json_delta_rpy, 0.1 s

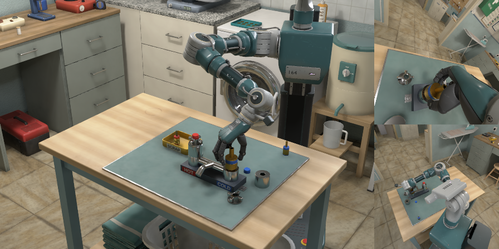R 595 -176 112, 0 1 -100, 54 -84 -1, 49, tips 15 15 124, 24 79 125, 6 79 125, -10 40 66, -22 39 60. Base. Camera 2014 59 1001, -85 -23 -47, -26 97 -1

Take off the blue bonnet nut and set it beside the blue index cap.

{"arm": {"position": {"x": -0.1, "y": 0.3, "z": 0.5}, "rotation": {"roll": 0.0, "pitch": 0.0, "yaw": -11.1}, "grip": 0.46, "thumb": {"thumb_x": -0.1, "thumb_y": 2.5, "thumb_z": 0.0}, "index": {"index_x": 0.0, "index_y": -2.6, "index_z": 0.0}, "middle": {"middle_x": 0.0, "middle_y": -2.0, "middle_z": 0.0}}}
